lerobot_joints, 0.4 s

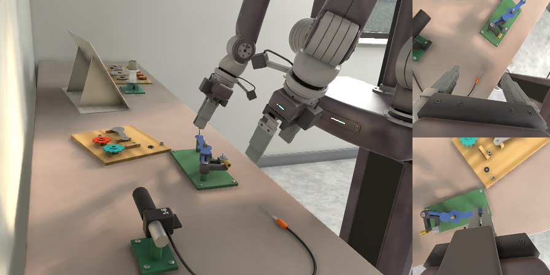R joints 7 -15 68 114 0 -12 1, 356 -225 94, 42 -5 -91, -15 -99 -1, 8. L joints 8 1 33 119 48 35 67, 350 132 171, 8 -43 -90, -90 -43 13, 94. Torso joints 748. Base. Camera 718 709 419, -36 -87 -34, -93 35 7
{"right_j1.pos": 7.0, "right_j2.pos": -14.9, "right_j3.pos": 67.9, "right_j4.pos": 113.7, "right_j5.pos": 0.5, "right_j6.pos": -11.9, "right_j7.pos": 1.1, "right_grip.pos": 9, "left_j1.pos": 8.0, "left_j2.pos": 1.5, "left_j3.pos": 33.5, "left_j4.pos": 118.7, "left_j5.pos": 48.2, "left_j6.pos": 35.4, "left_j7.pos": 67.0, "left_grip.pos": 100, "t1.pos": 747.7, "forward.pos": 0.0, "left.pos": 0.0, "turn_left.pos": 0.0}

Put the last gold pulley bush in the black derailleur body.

{"right_j1.pos": 7.0, "right_j2.pos": -11.0, "right_j3.pos": 65.6, "right_j4.pos": 115.0, "right_j5.pos": 0.4, "right_j6.pos": -14.7, "right_j7.pos": 1.1, "right_grip.pos": 0, "left_j1.pos": 8.0, "left_j2.pos": 0.3, "left_j3.pos": 35.0, "left_j4.pos": 117.7, "left_j5.pos": 47.6, "left_j6.pos": 35.7, "left_j7.pos": 67.7, "left_grip.pos": 100, "t1.pos": 746.8, "forward.pos": 0.2, "left.pos": 0.0, "turn_left.pos": 0.0}
